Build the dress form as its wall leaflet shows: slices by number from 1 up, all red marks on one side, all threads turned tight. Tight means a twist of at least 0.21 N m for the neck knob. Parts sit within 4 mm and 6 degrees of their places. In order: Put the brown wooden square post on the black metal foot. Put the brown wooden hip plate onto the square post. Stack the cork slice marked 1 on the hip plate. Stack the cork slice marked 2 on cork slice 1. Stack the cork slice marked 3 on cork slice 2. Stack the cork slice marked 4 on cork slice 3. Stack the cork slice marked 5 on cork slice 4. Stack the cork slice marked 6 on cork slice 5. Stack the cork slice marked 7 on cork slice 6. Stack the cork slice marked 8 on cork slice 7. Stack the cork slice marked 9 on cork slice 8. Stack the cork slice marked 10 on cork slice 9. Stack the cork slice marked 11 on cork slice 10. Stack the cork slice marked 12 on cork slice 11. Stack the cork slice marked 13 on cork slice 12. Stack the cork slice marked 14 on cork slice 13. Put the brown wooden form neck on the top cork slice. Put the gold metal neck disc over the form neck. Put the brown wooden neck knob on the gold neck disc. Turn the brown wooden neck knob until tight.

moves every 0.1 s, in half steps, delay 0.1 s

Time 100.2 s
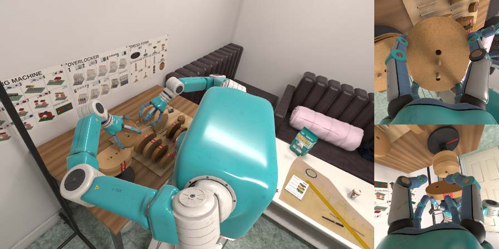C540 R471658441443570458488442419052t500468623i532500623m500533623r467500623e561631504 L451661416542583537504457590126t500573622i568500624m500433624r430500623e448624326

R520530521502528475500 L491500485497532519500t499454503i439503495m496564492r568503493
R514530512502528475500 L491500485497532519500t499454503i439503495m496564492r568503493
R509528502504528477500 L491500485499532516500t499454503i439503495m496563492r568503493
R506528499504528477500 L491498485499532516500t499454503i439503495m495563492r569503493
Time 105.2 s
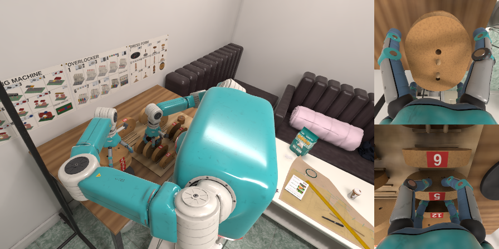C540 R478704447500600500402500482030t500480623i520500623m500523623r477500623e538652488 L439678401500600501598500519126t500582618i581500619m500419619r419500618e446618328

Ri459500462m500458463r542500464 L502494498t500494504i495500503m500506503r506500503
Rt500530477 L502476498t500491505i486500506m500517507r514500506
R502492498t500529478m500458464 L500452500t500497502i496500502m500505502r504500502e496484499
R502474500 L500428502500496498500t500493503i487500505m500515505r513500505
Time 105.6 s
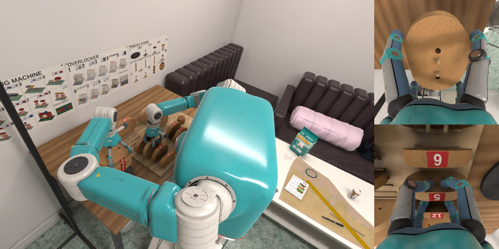C540 R478704447500600500402500482027t500482621i519500622m500522622r478500622e538652488 L439677400500600501598500519126t500578620i578500620m500422621r422500620e446617327

R500452500 L502416502501492496500t500501500i503500499m500496498r497500499
R500428500500500502500 L505432505501482492500
R500412498501498504500 L508454509499472486500
R497410494500488510500e484462521 L508472511501468484500
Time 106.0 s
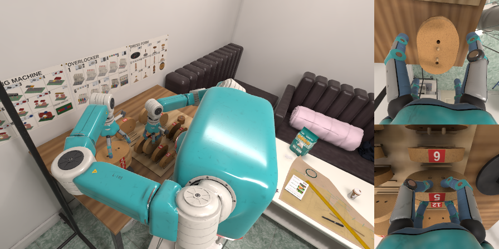C540 R478697447499600500402500482027t500482621i519500622m500522622r478500622e536648490 L439662401502600502597497524126t500573623i571500624m500431624r429500624e445610327

R494416491499478516500e487446531 L506480509501468484500
R494424487498474521500e493450528 L508484509501468484500
R492434487496472521500 L508484509501468486500
R492440487496470523500 L508484509501468486500
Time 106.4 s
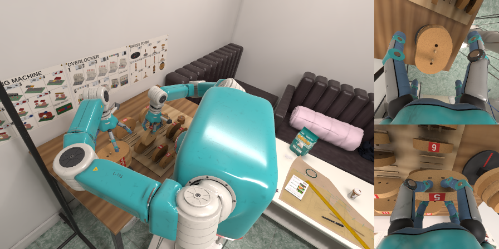C540 R476677445488599499406488469027t500482621i519500622m500522622r478500622e533638495 L441656404516599505586484549126t500575622i575500622m500426622r425500622e446609329

R492440489498472523500 L508484509501468484500
R492440489498472523500 L508484509501468484500
R492440487498472523500 L506484509501468484500
R492444487498472523500 L508484509503468483500
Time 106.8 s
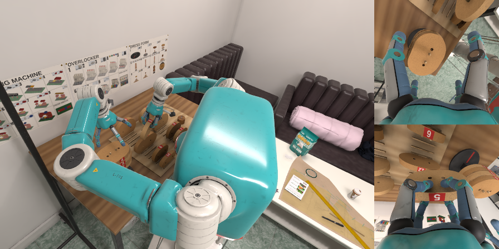C540 R474664443472596493419472449027t500482621i519500622m500522622r478500622e535633499 L442653406526596511568474568126t500575622i575500622m500426622r425500622e446610329

R489448486496472525500e511496504 L507484507501468486500
R487456484496472525500e513504502 L507484507501468486500
R487464484498472523500e511502502 L506484509501468484500
R485472484498472523500 L505486507501468484500
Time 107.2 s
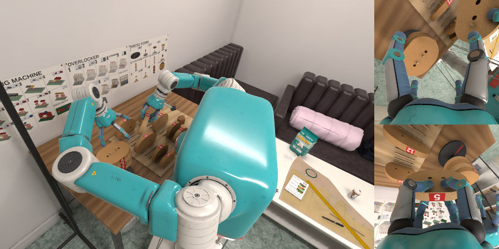C540 R471653439458589483438458434027t500482621i519500622m500522622r478500622e537631500 L444650408533592519546466582126t500575622i575500622m500426622r425500622e445611328

R484480481496472523500 L507484507501466486500
R484488479496472525500 L508484509501466486500
R482496479498472525500t500528480i459501462m500458463r542501464 L510484508503468483500
R482500479498472525500 L510484508501472484500
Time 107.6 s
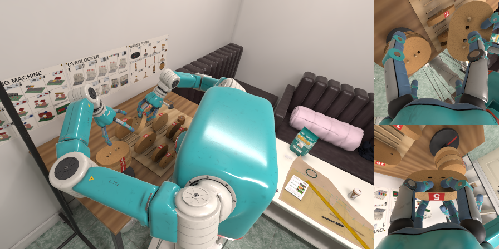C540 R467648435448580471462448423027t500482621i519500622m500522622r478500622e539632500 L445647410538588530519461590126t500575622i575500622m500426622r425500622e445613325

R482502477496472523500 L505486507502474487500
R482504479496472523500 L505488507502476489500
R480504479498472525500 L507488505501482492500
R482502479498474523500 L505492503501490494500
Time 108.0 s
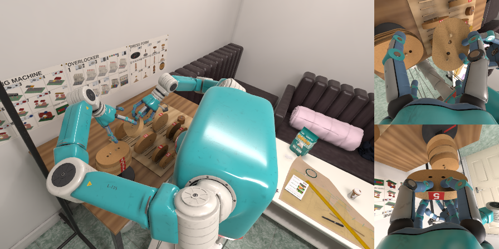C540 R462649430443570458490442419027t500482621i519500622m500522622r478500622e542636499 L446645412540583539496459591126t500575622i575500622m500426622r425500622e444615322

R482500479498476523500 L502496500
R484502481498478521500 L502498498500500500500
R487502486499482514500t500528481i459501463r542501464
R493498493499490508500i459501462r542501463
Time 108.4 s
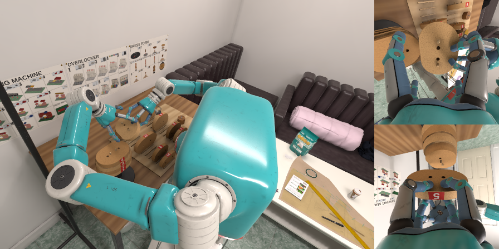C540 R458650425441561447512442420027t500482621i519500622m500522622r478500622e543639498 L447644413541582541490459591126t500575622i575500622m500426622r425500622e444615322

R499496496499496504500i459501462r542501463
Ri459501462r542501463
Ri459501462r542501463 L502496500
Ri459501462r542501463 L502500502
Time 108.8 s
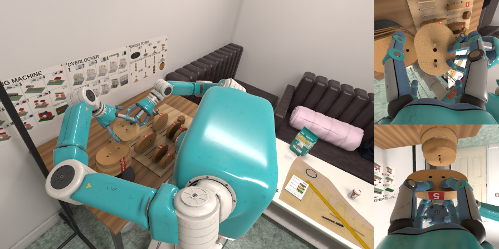C540 R457650424442557442521442421027t500482621i519500622m500522622r478500622e542640497 L447644413541582541491459591126t500575622i575500622m500426622r425500622e444615322

Ri459501462r542502463 L507512507500500498500
Rt500527481i459502462r542502463 L514528512501498496500
Ri459502462r542502463 L519534515501498496500
Ri459502462m499457462r542502463 L519532515501500496500e512528510
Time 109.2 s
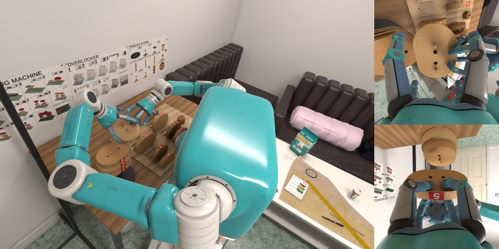C540 R457650424442557442521442421027t500482621i519500622m500522622r478500622e542640497 L448646414541581541490460591126t500575622i575500622m500426622r425500622e445617323

Ri459502462m499457462r542502463 L517524513e512526510
Ri459502462m499457462r542502463 L512518510e507516507
Ri459502462m499457462r542502463 L507508505
Rt500527482i459502462m499457462r542502463
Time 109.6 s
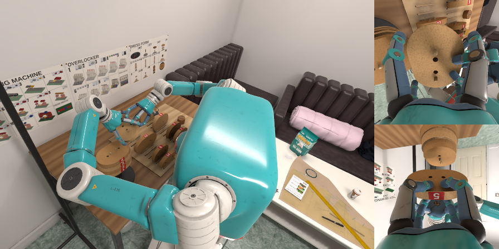C540 R457650424442557442521442421027t500482621i519500622m500522622r478500622e542640497 L451654417543580542488459591126t500575622i575500622m500426622r425500622e447622325

Ri459502462m499457462r542502463
Ri459502462m499457462r542502463
Ri459502462m499457462r542502463 Lt500494501i496500501m500502501r504500501
Ri459502462m499457462r542502463 L502498500t500493501i495500501m500503501r505500501
Ri459502462m499457462r542502463 L502500500m500504501
Ri459502462m499457462r542502463 Lt500496500i494500500m500507501r506500500
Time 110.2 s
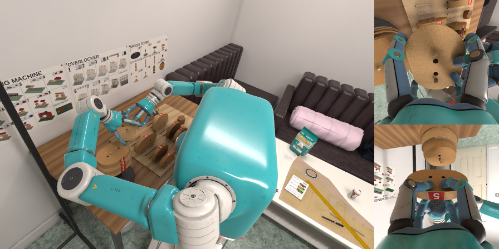C540 R457650424442557442521442421027t500482621i519500622m500522622r478500622e542640497 L452654417543580542488459591126t500570623i572500623m500427622r428500623e447622325

Ri459502462m499457462r542502463 Lt500497500i495500500r505500500
Ri459502462m499457462r542502463 Lt500497500i495500500m500505500r505500500
Ri459502462m499457462r542502463 Lt500497500i501500500m500504500r505500500
Ri459502462m499457462r542502463 Lt500501500i498500501m500501500r501500500
Ri459502462m499457462r542502463 Lt500485503i473500503m500524503r524500502
Rt500527483i459502462m499457462r542502463 Lt500467502i448500497m500549498r548500497
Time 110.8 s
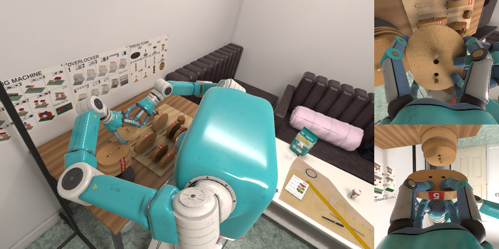C540 R457650424442557442521442421027t500482621i519500622m500522622r478500622e542640497 L452654417543580542488459591119t500566623i568500623m500434623r435500623e447622325

Ri459502462m499457462r542502463 Lt500454497i433500485m500565486r564500485
Rt500521488i465502474m499464474r536502475 Li435500485m500563486r564500485
R502498500t500508497i486501494m500486494r514501494 Li437500485m500561486
R502496500t500499500i501500500m500501500r499500500
R504494501500500500500t500498499i502500500m500502500r498500500
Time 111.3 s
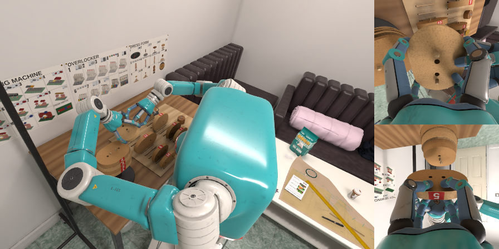C540 R457650424442557442521442421028t500481622i519500622m500523622r477500622e542640497 L452654417543580541488459591113t500565624i563500624m500438624r437500623e447622325

R507492505t500497499i504500500m500503500r497500500
R520482519t500497500i504500500m500503500r497500500
R532476533499504496500t500491501i510500500m500507500r492500500 Li438501486r565501485
R537492544502514489500t500490502i509500501m500508500r492500500 Li438501486r565501485
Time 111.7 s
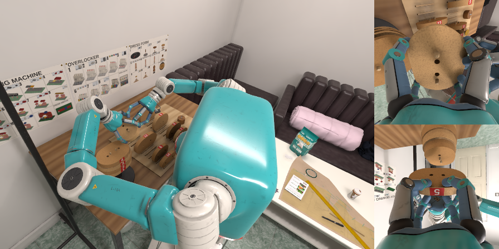C540 R460648427442558442521442421037t500477621i524500622m500527623r473500623e545638499 L452654417543580542489459591113t500565624i563500624m500438624r437500623e447622325

R535512548503522481500t500493501m500505500r496500500 L500496498500500502500i438501485m499561486r565501484
R531524547502526477500m500501500 L497498496499508504500i438502485m499561486r565502484
R529532546502528477500 L497498492499516508500i438502485m499561486r565502484
R526534544502528477500 L494498489500524512500i438502486m499561486r565502485
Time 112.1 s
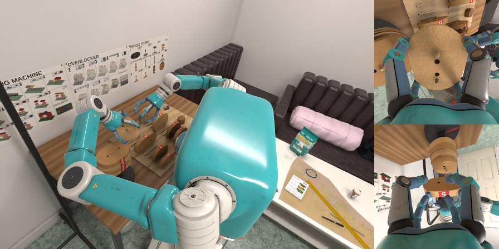C540 R467651438442567454498442419051t500469623i532500623m500533623r467500623e554632503 L451655417543581539493459591113t500565624i563500624m500438624r437500623e447622325

R525534536502528475500 L491500485499530516500i439502486m499560486r565502485
R525534526502528475500 L491500485499532516500i442502487m499558487r567502485
R523534516502528477500 L492500487499532516500i442503487m498558487r567503485
R523534506504528477500 L492500487499534518500i442503487m498558487r567503485
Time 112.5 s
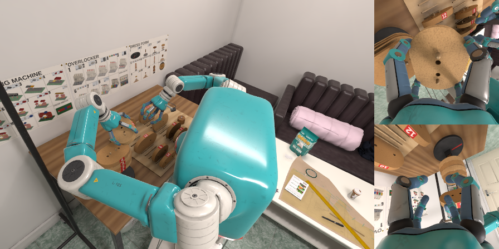C540 R472660445446577467470445422050t500469623i532500623m500532623r467500623e559630504 L449655414541586529518460590112t500566623i560500624m500440625r434500623e447618328

R524534496504528475500 L491498485499534518500i442503487m497558487r567503485
R521534490504528475500e473532485 L491498485499534516500i442504487m497558487r568503485
R518534489502528475500 L494500487497532517500i442504487m497558487r568504485
R520534488502528477500 L494500487497532519500i442504487m496558487r568504485
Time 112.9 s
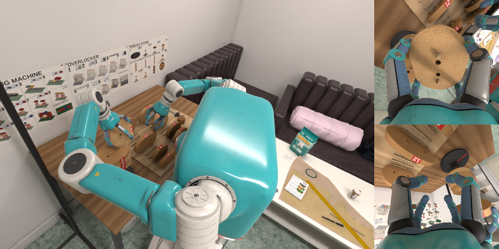C540 R477668445455587480444455430050t500469623i532500623m500532623r467500623e556635502 L447656410535592519546466582112t500566623i560500624m500440625r434500623e447615330

R520532488504528477500 L494500487499532518500i443504487m496558487r568504485
R520532488504528475500 L492498487499534516500i443505487m496558487r568504484
R518534489504528475500 L491498485499534516500i443505487m495557487r568504484
R519534490502528475500 L493500485499532516500i443505487m495557487r568504484
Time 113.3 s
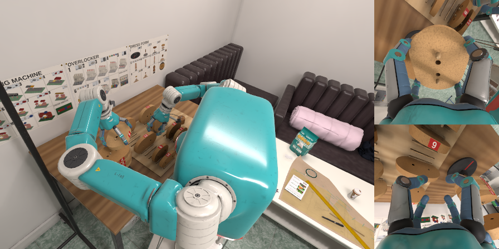C540 R481676443468594490423468444050t500469623i532500623m500532623r467500623e550641498 L444656407526596510570474567112t500566623i560500624m500440625r434500623e447611331

R521532490502528477500 L493500485499532516500i444505487m495557487r568505484
R520532488504528477500 L491500485499532518500i444505488m495557488r568505484
R520532488504528477500 L492500487499534518500i444505488m495556488r568505484
R519532490502526477500 L491500485497534517500i444505488m494556488r568505484
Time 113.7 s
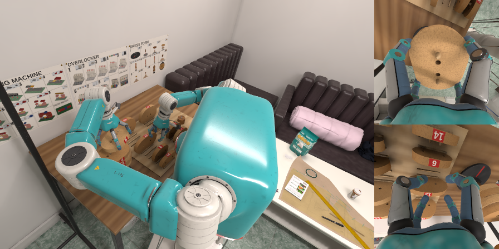C540 R486684441484599497409484463050t500469623i532500623m500532623r467500623e544647493 L442657404515599504587485547112t500566623i560500624m500440625r434500623e446609330

R519530490502524479500e483514487 L493504485497532517500i445506488m494556488r568505484
R517526491501522482500e481498497 L495512487499528514500i445506488m494556488r568505483
R511518494501516486500e484490503 L494524489500524512500i445506489m494555489r569505484
R506508497501508494500e490492502 L497536492499516508500t499453497i446506489m493555489r569505484
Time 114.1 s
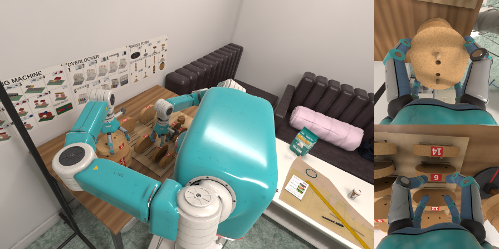C540 R489691439498600500402498480050t500469623i532500623m500532623r467500623e540650490 L440660401503600500597497526112t500566623i560500624m500440625r434500623e445608329

L501542494499508504500t499453497i446506489m493555489r569505484
R502498500500500500500 L502526498500504502500t499453497i446506489m493555489r569506484
Lt499453496i446506489m493554489r569506483
Lt499453496i447507489m493554489r569506483
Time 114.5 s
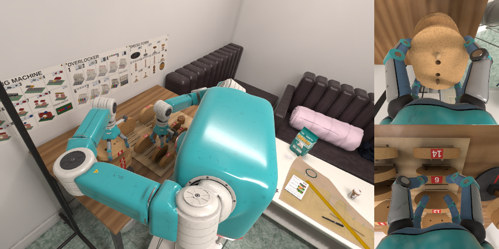C540 R490692439500600500402500482050t500469623i532500623m500532623r467500623e539649491 L439667400500600500598500520112t500566623i560500624m500440625r434500623e445612327

Lt499453496i447507489m492554489r569506483
R502500500 L502498500500500502500t499454496i447507489m492554489r569506483
R502518500 L502502502501500508500t499453497i447507490m492554490r569506484
R502538500500502500500 L503508506502500512500t499453497i448507490m492553490r569506483
R500546500 L503510504501500508500t499453497i448507490m492553490r569506483
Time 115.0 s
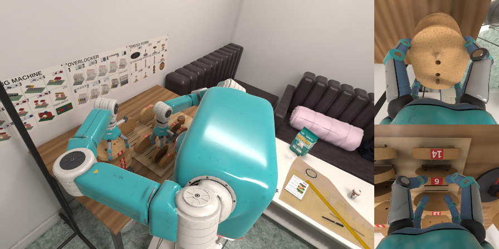C540 R490695439500600500402500482050t500469623i532500623m500532623r467500623e540649490 L439668401496600501598504520112t500566623i560500624m500440625r434500623e445612327

R500544500 L502510500t499453497i448508490m491553490r569507483
R502536500500500502500 L502508500t499453497i449508491m491553490r569507483
R502526500 L502508500t499453497i449508491m491552490r569507483
R502514500 L502508500t499453497i449508491m491552490r569507483
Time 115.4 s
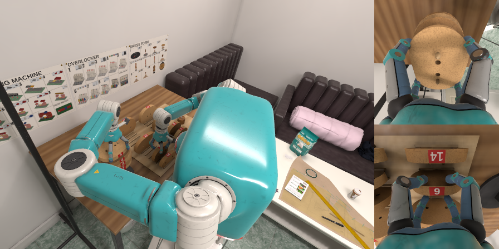C540 R489705439500600500402500483050t500469623i532500623m500532623r467500623e542653489 L439671401494600501598506520112t500566623i560500624m500440625r434500623e445613328

L500508500t499453497i449508491m491552490r570507483
L500506500t499453497i450508491m490552491r570507483
L502506498t499453497i450509492m490551491r570507483
Lt499453497i450509492m490551491r570507483
